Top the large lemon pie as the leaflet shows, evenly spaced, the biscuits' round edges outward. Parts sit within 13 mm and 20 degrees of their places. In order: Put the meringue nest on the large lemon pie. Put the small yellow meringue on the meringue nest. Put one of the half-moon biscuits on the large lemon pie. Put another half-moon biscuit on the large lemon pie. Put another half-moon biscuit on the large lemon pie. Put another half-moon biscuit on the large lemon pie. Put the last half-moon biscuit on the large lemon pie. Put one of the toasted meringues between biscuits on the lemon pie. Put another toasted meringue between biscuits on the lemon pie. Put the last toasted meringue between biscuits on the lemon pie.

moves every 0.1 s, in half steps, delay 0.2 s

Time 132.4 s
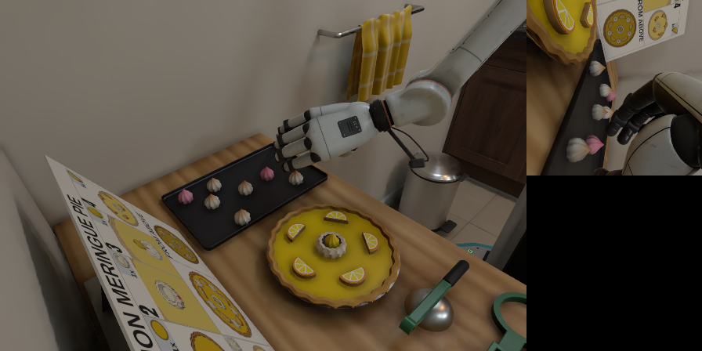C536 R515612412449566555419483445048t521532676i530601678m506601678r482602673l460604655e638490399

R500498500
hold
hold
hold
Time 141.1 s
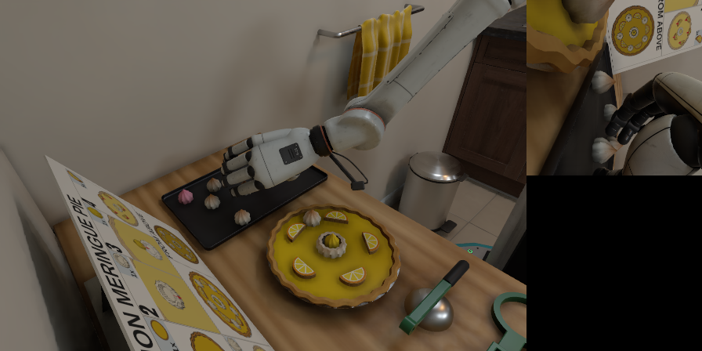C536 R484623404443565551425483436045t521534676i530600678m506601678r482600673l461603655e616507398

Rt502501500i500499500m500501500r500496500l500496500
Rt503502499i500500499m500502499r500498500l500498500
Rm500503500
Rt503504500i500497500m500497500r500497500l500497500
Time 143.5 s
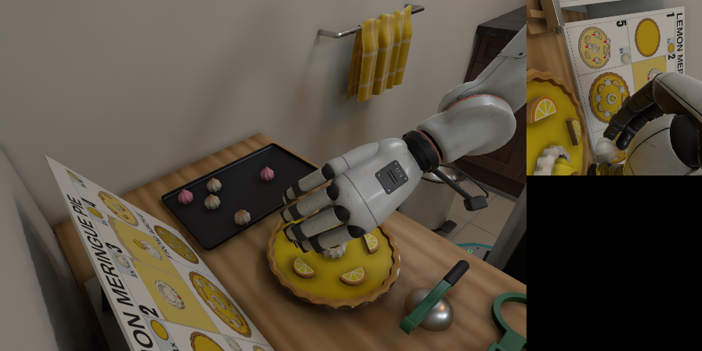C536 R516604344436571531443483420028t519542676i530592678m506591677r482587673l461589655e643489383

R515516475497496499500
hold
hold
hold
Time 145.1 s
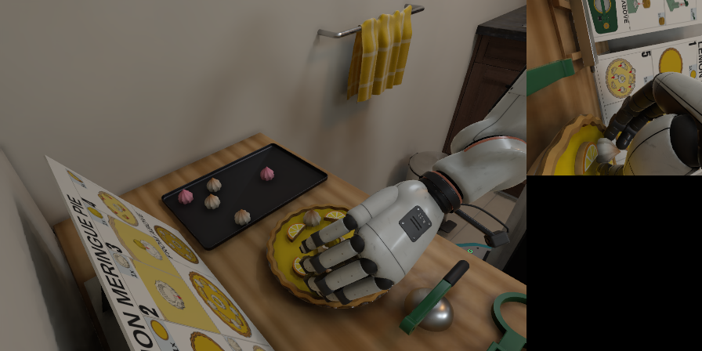C536 R521616335436572526447484417031t519541676i530593678m506592677r482588673l461590655e638493379

R502496499i500503500
R502486499
R499476503i500503500
R488464517501500502500t501499500i500500501r500503500l500503500
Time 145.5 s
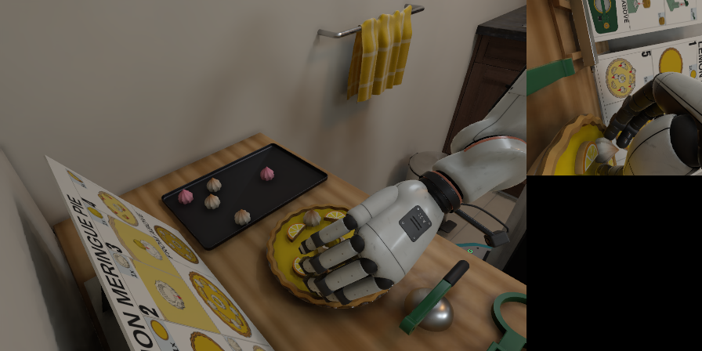C536 R521615335436572526447484417034t519539676i530594678m506594677r482590673l461592655e638493379

R472460533t502496500i500501500m500503500r500509500l500509500
R451464555502500504500t502493500i500504500m500506500r500511500l500511500
R433474574
R424488583502502504500l500504500
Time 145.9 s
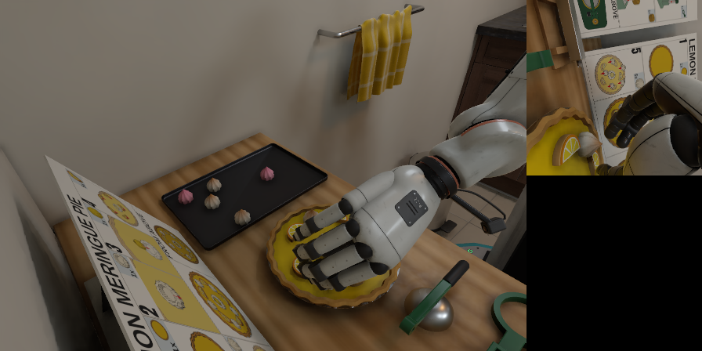C536 R518609338435572527448484416036t520538676i530596678m506595677r482593673l461596655e640491381

R421492586503502505500
R424498583503500505500m500501500
R422498584503500507500
R424502583
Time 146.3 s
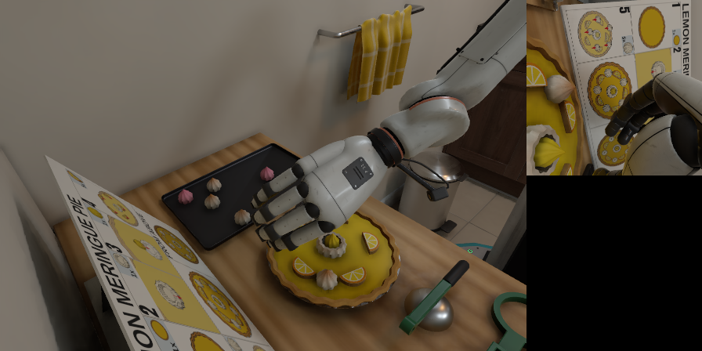C536 R502606355434570528447484416046t521533676i530600678m506600678r482601673l461604655e633493387

R423504585501502506500
R423508585502502508500
R425512580502500508500
R431514575501500506500
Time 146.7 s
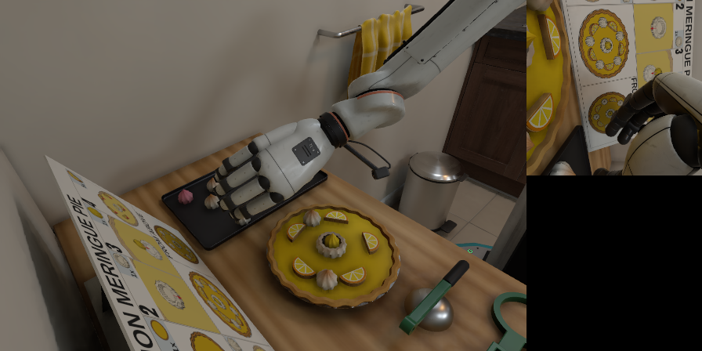C536 R484606374432567530448484416047t521532676i530600678m505601678r482601673l461604655e623500394

R443516562503500505500
R462516540
R476514525500500504500
R489506510500500504500
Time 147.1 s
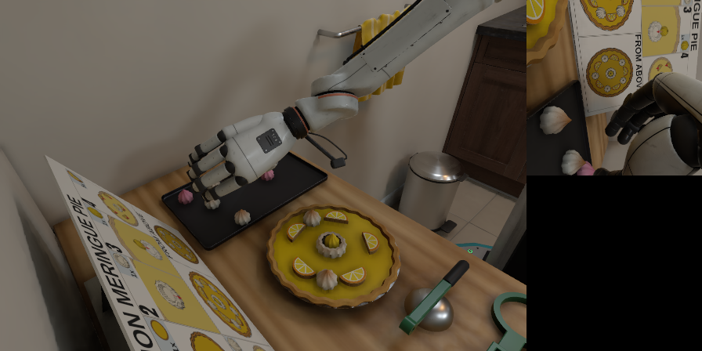C536 R469610390430564531448483416047t521532676i530600678m505601678r482601673l461604655e613510400

hold
R504498498
hold
R504500500
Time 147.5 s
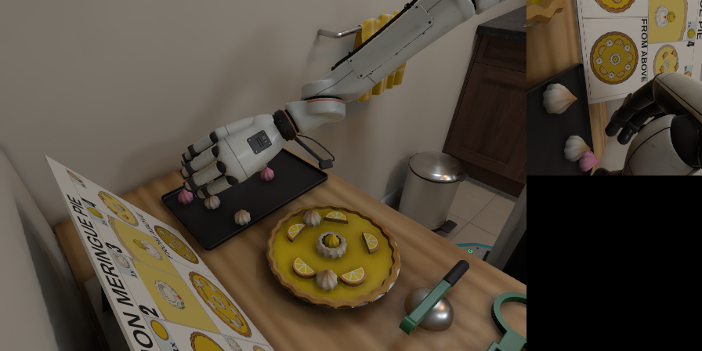C536 R465613393429563531448483416047t521532676i530600678m505601678r482601673l461604655e610514402

R504512498
R504528498
R505538497
R506538499t500502500i500498500m500498500r500498500l500498500
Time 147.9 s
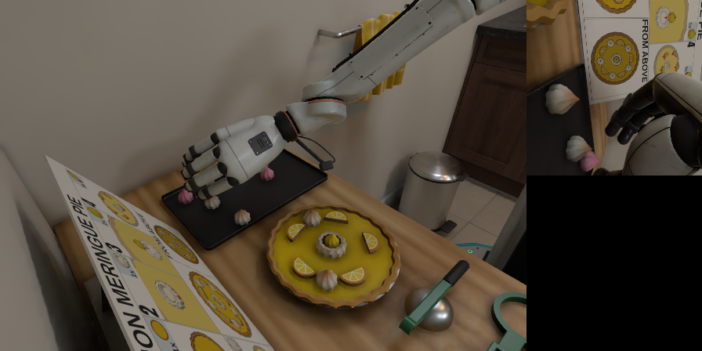C536 R466614393429563531448483416047t521532676i530600678m505601678r482601673l461604655e610514402

R504528500m501500500
R503520501t500504500m500499500r500495500l500495500
R503512501i500496500m500496500r500495500
R504506500t501508500i500491500m500490500r500490500l500491500
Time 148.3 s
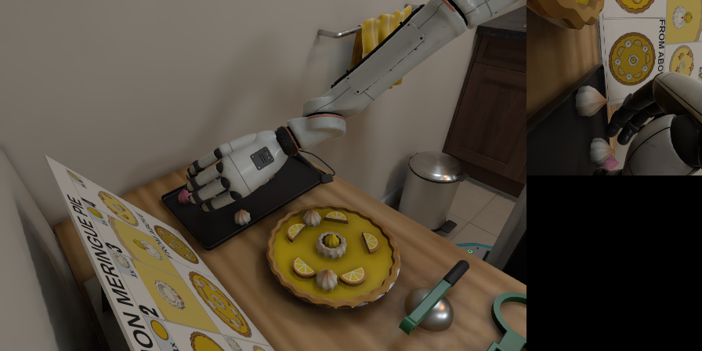C536 R466623393429563531448483416044t521534676i530599678m506600678r482600673l461602655e607519402

Rt502510500i500488500m500489500r500494500l500495500
Rt503510500i500495500m500495500r500494499l501495500
R502502499t503498500i500500499m500495500r500496500l501495500
Rt503501499i500496499m500501500r500494500l500493500
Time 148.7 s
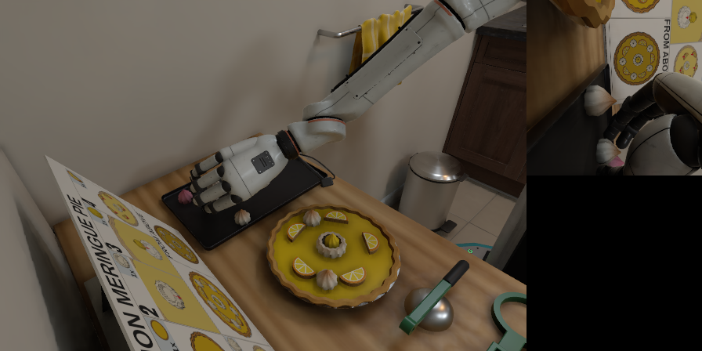C536 R466624393429563531448483416029t519541676i530591678m506591678r482591673l460594655e607519402

Rt503502499i500494499m500501500r500496500
R504498500t503504500m500501500
R504494500i500496499
R503488501
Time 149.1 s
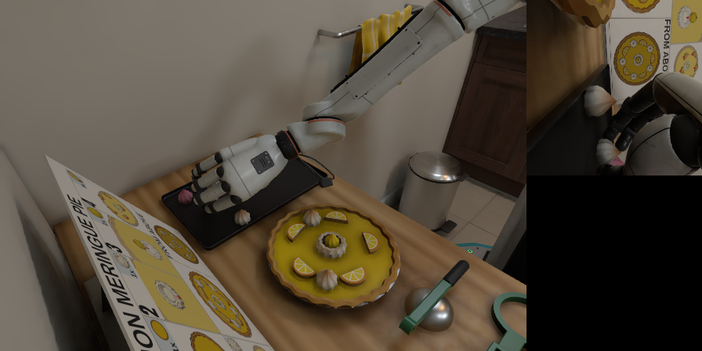C536 R466624393428563531448483416028t519541676i530590678m506590678r482585673l461587655e607519402

R504476500
R512456497498496501500t501504499i499497499
R520438491500490500500t500504499
R540432481500480500500
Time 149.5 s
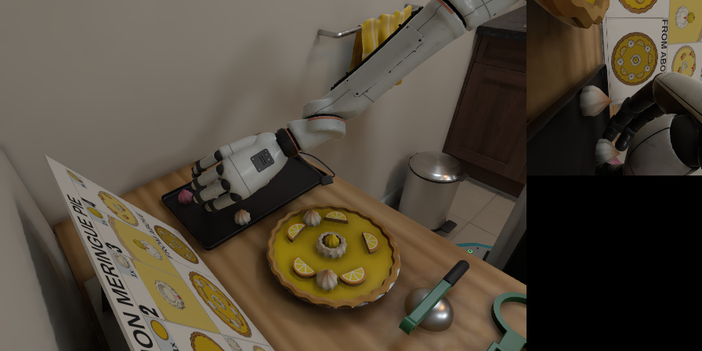C536 R466622393429563531448483416028t521540677i530590678m506589678r482584673l461587655e608518402

R562434468500470500500
R580444459500462500500
R587456454499456498500
R590470453501454497500
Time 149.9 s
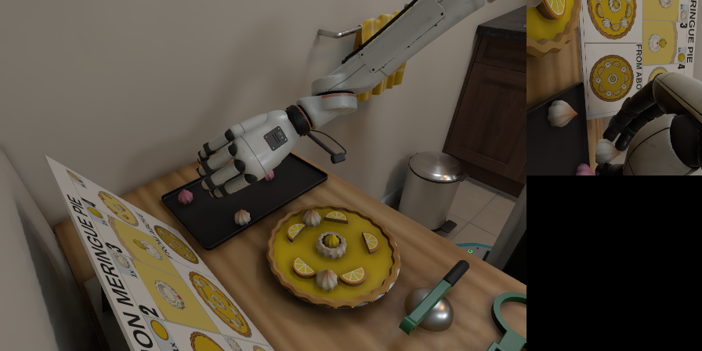C536 R474608388424562521461482410028t520541677i529590678m506589678r482584673l461587655e616508403

R590478451501454497500
R591484450498454496500t500504499
R588488452498454496500
R589494449500452496500
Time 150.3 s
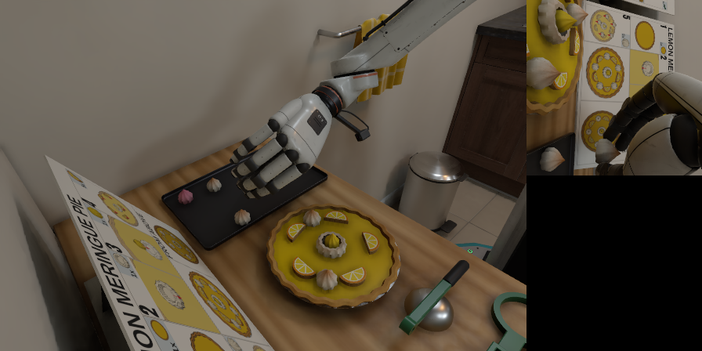C536 R493600376421561495493483402028t520541677i529590678m506589678r482584673l461587655e624499405

R587496450501452497500
R589500449499452498500
R590506446499450498500
R585512446501452497500
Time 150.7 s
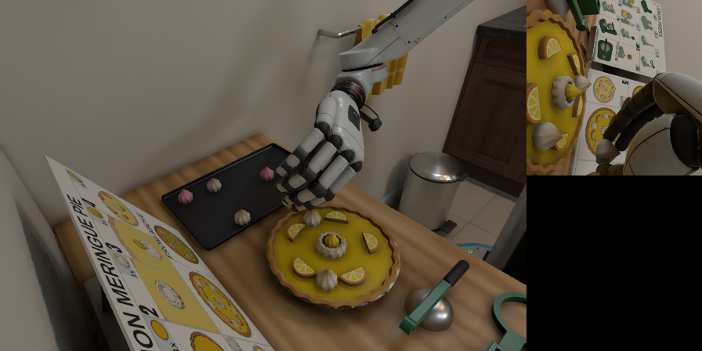C536 R512598364428562469526483405028t519541676i529590678m506589678r482584673l461587655e628497406

R583516447501452497500
R575520453498458496500
R563526461498464496500
R544530470499474498500
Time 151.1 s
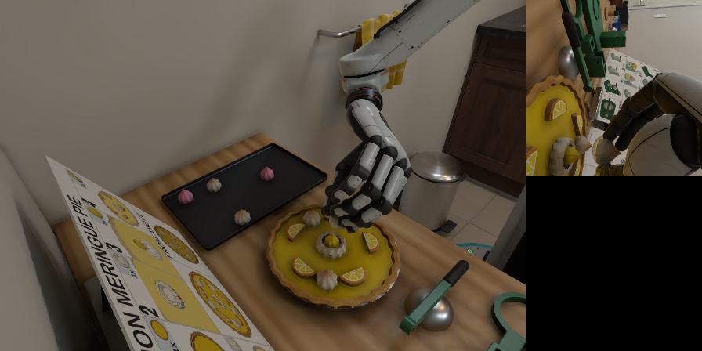C536 R533601350445562445560483422028t519541676i529590678m506589678r482584673l461587655e626498404

R525528482500484500500
R512516492
hold
R504498500
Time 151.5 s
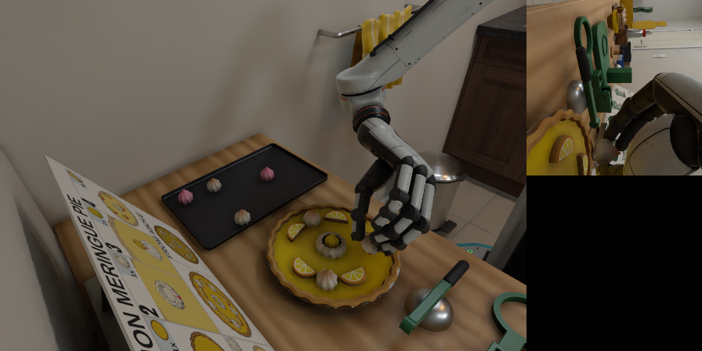C536 R541606344454562437571483432028t519541676i529590678m506589678r482584673l461587655e623500403

hold
R503500501
R502510499
R503520496
R503526496501500497500
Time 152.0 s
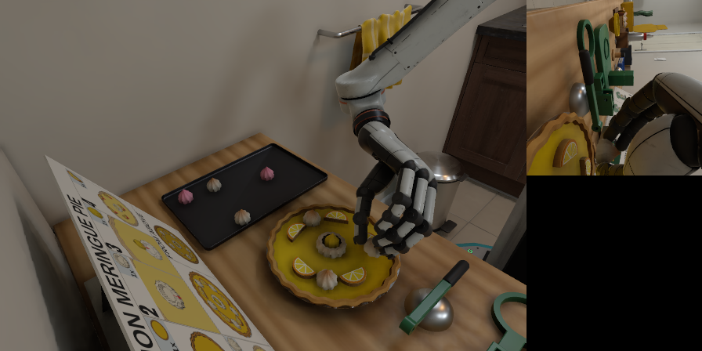C536 R542607344455563436572482432028t519541676i529590678m506589678r482584673l461587655e622501402

R502526499
R502520499
R502512499t500502500i500498500
R504508500t500501500i500499500
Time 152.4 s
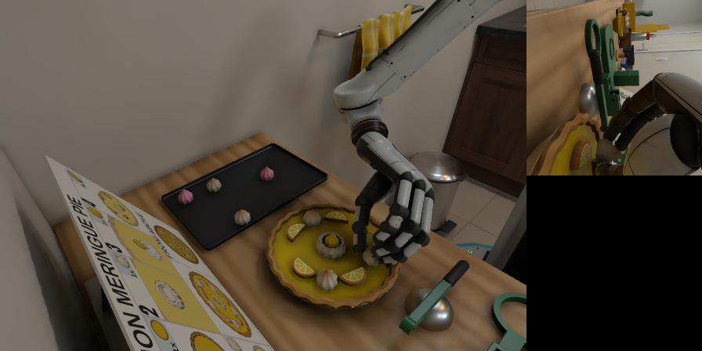C536 R542613344456563436571482432028t519541676i529590678m506589678r482584673l461587655e619504402

R503504501t500499500i500501500m500501500r500501500
Rt500499500m500502500r500502500l500502500
Rt500498500i500502500m500503500r500503500l500503500
Rt500498500i500503500m500503500r500503500l500504500
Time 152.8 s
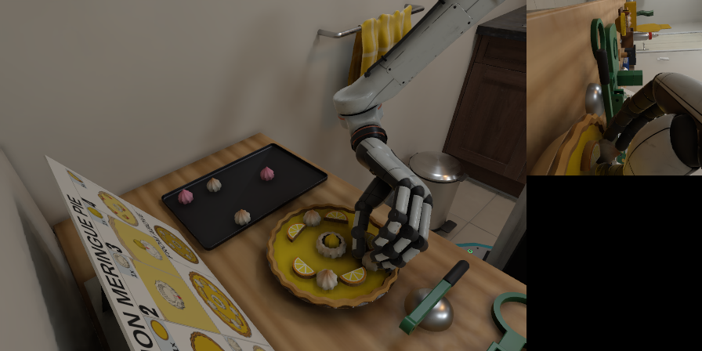C536 R542615344456563436571482432029t519540677i529591679m506589678r482585673l461587655e618505402

Rt500497500i500504500m500503500r500503500l500503500
Rt500499500i500505500
Ri500505500
R504492498
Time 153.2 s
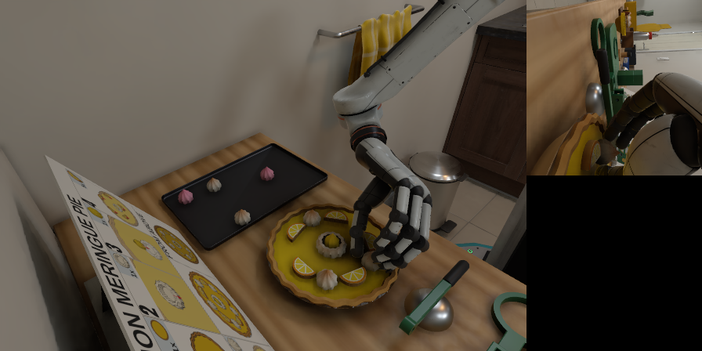C536 R542615344456563436571482432035t519537677i529593678m506594678r482589673l461592655e618505402

R504482498i500504501
R497466504501502502500t501495500i501508501m500506500r500509500l500509500
R487450515501506502500t502495500i501505500m500507500r500512500l500513500
R468444531498512501500i500502500
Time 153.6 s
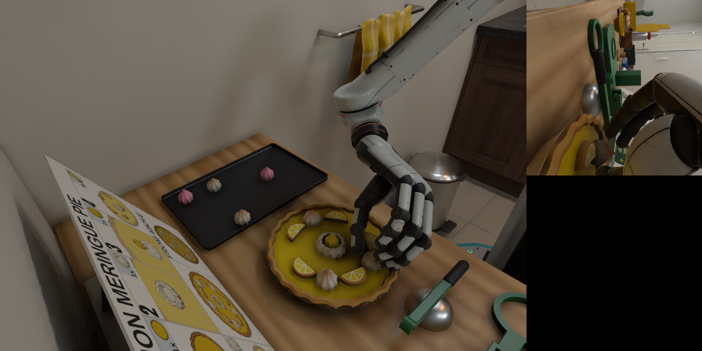C536 R542613344456563437571482432038t519537677i529597678m506594678r482590673l461592655e619504402

R445450548498518501500
R429464560500522500500i500499500
R421474566500526500500
R420484569498528501500
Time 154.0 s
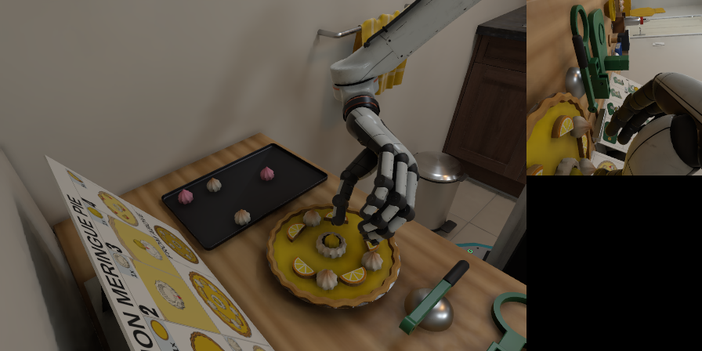C536 R530602354448563443562482424047t521532677i530601678m506601678r482601673l460604655e622501406

R417490573499530503500
R416496571501528502500
R415500569501528502500
R416504571502530504500
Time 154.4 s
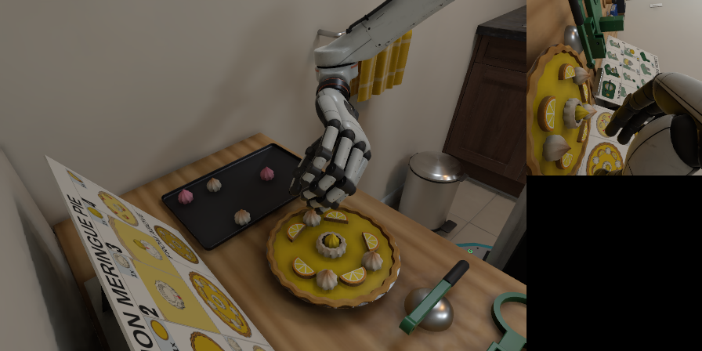C536 R513600368439563453547481414047t521532677i530600678m506601678r482601673l460605655e620504410

R416506571500530504500
R418508570499530503500
R417512568501530502500
R415516569502530504500
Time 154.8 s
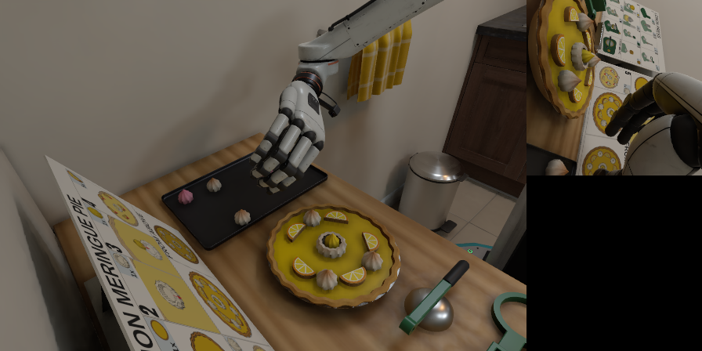C536 R494601384430563466529481406047t521532677i530601678m506601678r482601673l460605655e615511415

R416518566502530504500
R422522564502528504500
R433526554502524504500
R450528544501518502500
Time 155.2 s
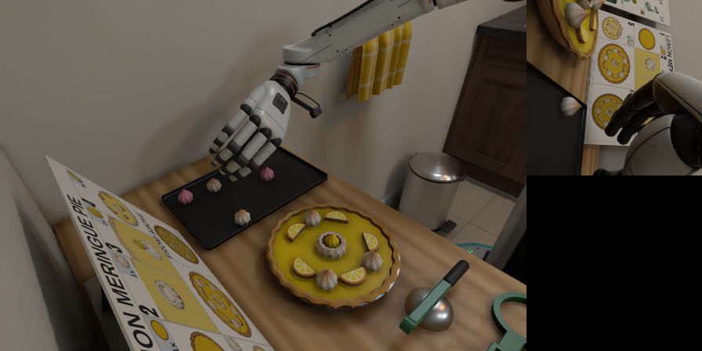C536 R475605400425563481509482402047t521532677i530601678m506601678r482601673l460605655e608520420

R466526527502512504500
R483518515500508504500
R495508504
R503500501501502502500
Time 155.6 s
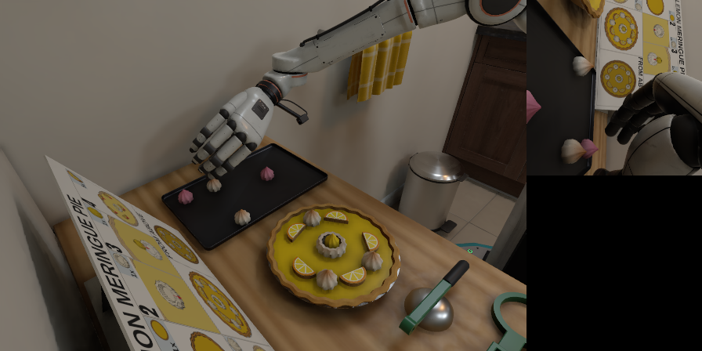C536 R465611408423563490498482402047t521532677i530601678m506601678r482601673l460605655e604531422

R504500498
hold
hold
hold
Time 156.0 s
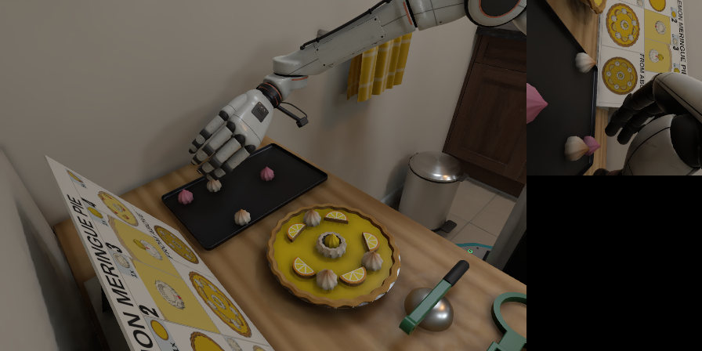C536 R465612409422562491497482402047t521532677i530601678m506601678r482601673l460605655e603531422

R504496498
hold
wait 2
R502514499
R502532499
